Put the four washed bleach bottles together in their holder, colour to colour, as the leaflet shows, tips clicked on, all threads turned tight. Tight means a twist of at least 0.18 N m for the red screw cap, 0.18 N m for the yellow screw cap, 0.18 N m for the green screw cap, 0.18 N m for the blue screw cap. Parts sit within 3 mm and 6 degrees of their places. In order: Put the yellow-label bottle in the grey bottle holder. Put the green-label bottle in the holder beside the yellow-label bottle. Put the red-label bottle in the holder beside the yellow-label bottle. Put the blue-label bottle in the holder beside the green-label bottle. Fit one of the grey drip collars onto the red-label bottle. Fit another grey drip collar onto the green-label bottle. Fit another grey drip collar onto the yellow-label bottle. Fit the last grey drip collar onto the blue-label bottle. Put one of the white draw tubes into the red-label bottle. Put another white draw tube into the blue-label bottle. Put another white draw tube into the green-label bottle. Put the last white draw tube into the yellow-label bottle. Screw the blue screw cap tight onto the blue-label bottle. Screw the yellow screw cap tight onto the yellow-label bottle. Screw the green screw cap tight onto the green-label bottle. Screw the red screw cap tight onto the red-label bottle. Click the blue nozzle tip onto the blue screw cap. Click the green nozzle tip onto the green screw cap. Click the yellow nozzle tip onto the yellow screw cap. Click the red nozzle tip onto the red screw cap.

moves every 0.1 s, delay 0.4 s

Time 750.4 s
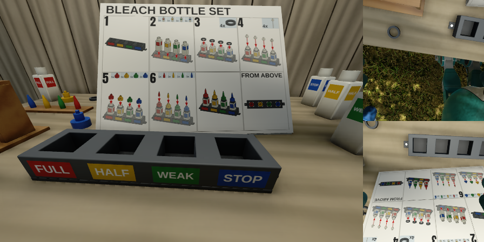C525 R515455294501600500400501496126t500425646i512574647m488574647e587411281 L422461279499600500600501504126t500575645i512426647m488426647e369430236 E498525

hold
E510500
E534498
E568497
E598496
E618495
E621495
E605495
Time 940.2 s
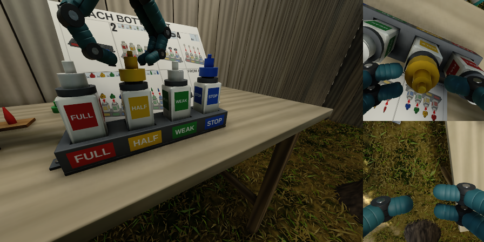C524 R565474292500600501466499594020t500481629i512518631m488518631e627444261 L479501304500600500451500413043t500530630i512471630m488471631e406438292 E500525

L499500501500443501500e503490497
L500499501500443501500
L500500501500443500500
L499500500500443500500e501490496
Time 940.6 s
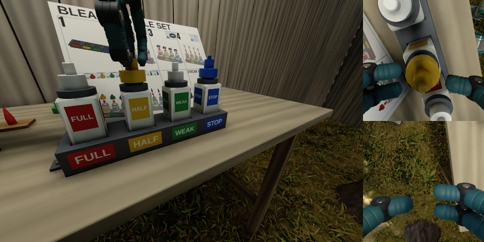C524 R565474292500600500466500594020t500481629i512518631m488518631e627444261 L479502304500600500542500409044t500531630i512470630m488470631e407436291 E500525

L498500500500443500500
L499500500500443500500
L499500500500443500500e503490496
L499499500500443501500
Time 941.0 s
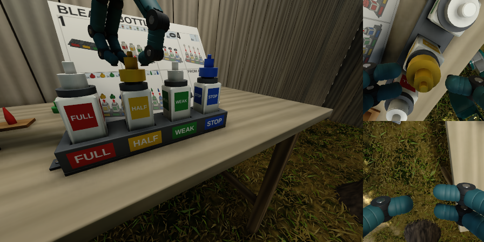C524 R565474292500600501466499594020t500481629i512518631m488518631e627444261 L479501304500600500592500462044t500531630i512470630m488470631e407431290 E500525

L499500500500443501500
L500501500500445500500e504490496
L500503500500452500500
L500505500500464500500t500495500i500504500m500504500
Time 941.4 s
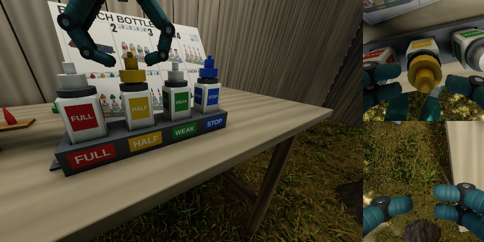C524 R565474292500600500466500594020t500481629i512518631m488518631e627444261 L478501304500600500590500544044t500531630i512470630m488470631e408427288 E500525

L500509499t500494500i500505500m500505500
L499511499500499500500i500505500m500505500
L500508500500504500500t500497500i500505500m500505500
Lt500503500i500505500m500500501
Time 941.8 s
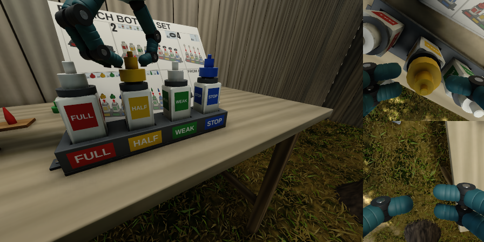C524 R565474292500600501466499594020t500481629i512518631m488518631e627444261 L478502304500600500540500592042t500530630i512471630m488471631e410424287 E500525

Li500502500
Lt500491496i500507497m500509497
Lt500479489i500515492m500518491
L500500500500502500500t500471482i500522487m500525486
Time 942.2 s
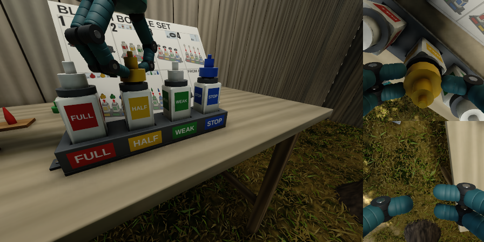C524 R565474292500600501466499594020t500481629i512518631m488518631e627444261 L478505304500600500540500592034t500527630i512477630m488475631e410425288 E500525

L500499500500512500500t500474484i500521488m500523487e500500500
L500499500500525500500t500476486i500520490m500521489
L500500500500537500500t500479489i500517492m500519492
L500501500499545500500t500481490i500516493m500517492e498507503
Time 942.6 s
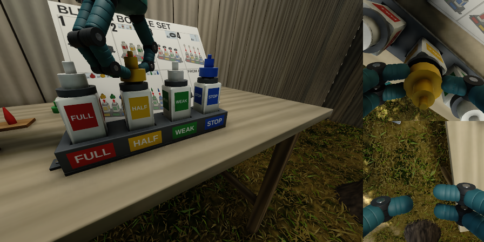C524 R565474292500600500466499594020t500481629i512518631m488518631e627444261 L478506304500600500541500591031t500526629i512479630m488476630e410425288 E500525

L500501500499549500500t500482491i500515493m500516493
L501500500500550500500t500483491i500514493m500515493
L501500500500550500500e499507503
L500500500500550500500t500482490i500515493m500516492
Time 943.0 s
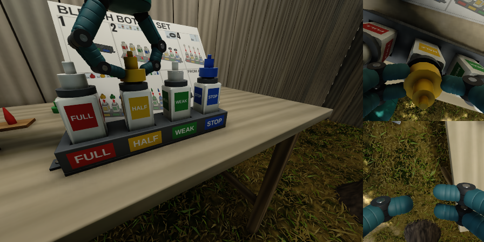C524 R565474292500600500466499594020t500481629i512518631m488518631e627444261 L478506304500600500580500560031t500525629i512479630m488476631e409427289 E500525

L500501499500550500500t500485493i500512495m500514494
L501501500500550500500t500486493m500513494
L501501499500550500500e499505502
L500501499500549500500
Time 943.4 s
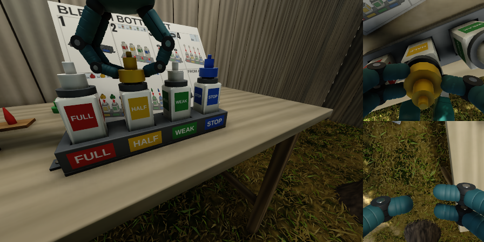C524 R565474292500600500466499594020t500481629i512518631m488518631e627444261 L479506304500600500599500490031t500525629i512479630m488476631e408431290 E500525

L500500499500541500500t500484492i500513494m500515494
L500501499500532500500t500482490i500515493m500516492
L500501499500519500500t500480489i500516492m500518492
Lm500519491
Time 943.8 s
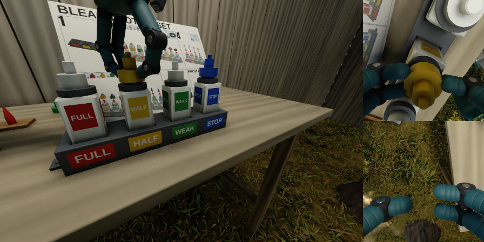C524 R565474292500600500466499594020t500481629i512518631m488518631e627444261 L479506304500600500567500426031t500525629i512479630m488476631e408434291 E500525

Li500514493
L499501500t500481489i500513493m500518491
hold
L499501500500504500500t500482490i500512494m500517492
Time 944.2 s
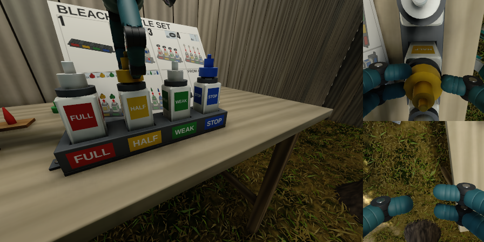C524 R565474292500600501466499594020t500481629i512518631m488518631e627444261 L479506304500600500542500409030t500526630i512480630m488476631e407436292 E500525

L499501500500513500500
L500501500500523500500i500511495e499500500
L500501500500531500500t500483491m500516493
L500501499501535500500
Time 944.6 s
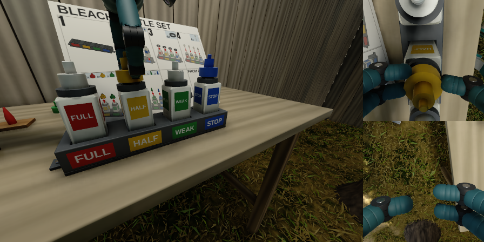C524 R565474292500600500466499594020t500481629i512518631m488518631e627444261 L479506304500600500539500408030t500526630i512480630m488476631e407436292 E500525

L499501499501536500500
L498501499500534500500
L498501500500528500500i500505498e497503500
L497502501500519500500t500486493i500500501m500515494
